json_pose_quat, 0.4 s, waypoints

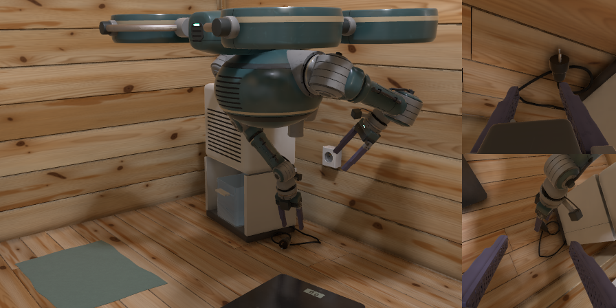R 329 28 370, -31 55 -78, 45 80 39, 80. L 287 200 105, 33 15 -93, -41 91 0, 52. Camera -903 -1034 782, 58 78 -24, 80 -60 -1
{"right": {"position": [0.329, 0.028, 0.370], "rotation": [0.217, -0.185, -0.925, -0.253], "gripper": 0.080}, "left": {"position": [0.287, 0.200, 0.105], "rotation": [0.182, -0.208, 0.960, 0.040], "gripper": 0.052}}

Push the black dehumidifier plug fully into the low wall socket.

{"right": {"position": [0.329, 0.028, 0.342]}, "left": {"position": [0.287, 0.200, 0.077], "rotation": [0.181, -0.213, 0.959, 0.039]}}
